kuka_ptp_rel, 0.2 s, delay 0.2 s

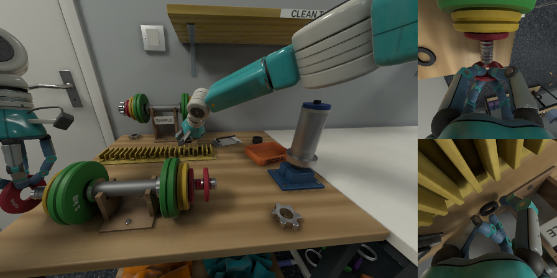R joints 82 16 -97 43 -114 36 -125, 705 -75 20, 63 12 -76, 75 13 64, 0, tips 0 23 86, 36 0 123, 0 13 124, -36 0 123. L joints 78 55 -81 93 -81 89 -92, 443 255 83, -25 5 -97, -79 -58 18, 10, tips 0 11 122, 11 0 123, 0 -12 122, -12 0 122. Torso joints 427. Base. Head -14 24. Camera 167 -22 254, 89 -22 -40, -25 -97 0

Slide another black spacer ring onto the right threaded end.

R: PTP_REL {A1 -0.62, A2 -2.09, A3 1.15, A4 -4.71, A5 2.55, A6 -0.68, A7 -4.45}
L: PTP_REL {A1 0.08, A2 -0.19, A3 -0.02, A4 0.29, A5 0.02, A6 -0.06, A7 0.49}
L: GRIP(0.0)
